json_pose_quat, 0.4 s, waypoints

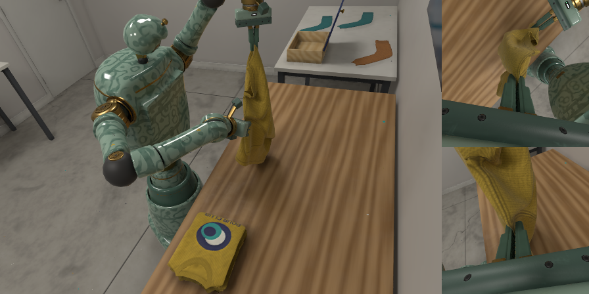R 488 -33 292, 15 84 -53, 98 -18 -1, 3. L 486 96 522, 2 -11 -99, -88 -48 4, 2. Base. Camera 823 -807 947, -38 64 -66, 91 40 -13
{"right": {"position": [0.488, -0.033, 0.292], "rotation": [0.315, -0.673, -0.556, -0.371], "gripper": 0.003}, "left": {"position": [0.486, 0.096, 0.522], "rotation": [0.044, 0.859, -0.509, 0.035], "gripper": 0.002}, "base": [0.000, 0.000, 0.000]}

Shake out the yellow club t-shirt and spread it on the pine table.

{"right": {"position": [0.473, -0.022, 0.277], "rotation": [0.354, -0.626, -0.587, -0.372], "gripper": 0.001}, "left": {"position": [0.471, 0.097, 0.514], "rotation": [-0.020, 0.825, -0.564, -0.026], "gripper": 0.000}}
